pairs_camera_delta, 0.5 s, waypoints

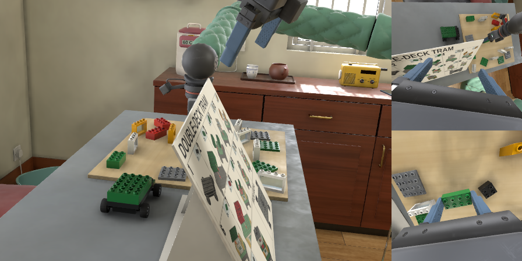R -1 30 1185, -6 95 30, 1 -30 95, 63. L 83 -134 744, -37 70 62, 55 -37 75, 110. Base. Camera 440, 5 -95 -30

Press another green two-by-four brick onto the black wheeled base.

R: position x=-30 y=-27 z=-68 rotation rx=+1.7 ry=-23.4 rz=-7.8 grip=-12 | L: position x=+0 y=+0 z=+0 | base forward=+0 left=+0 turn_left=+0.0
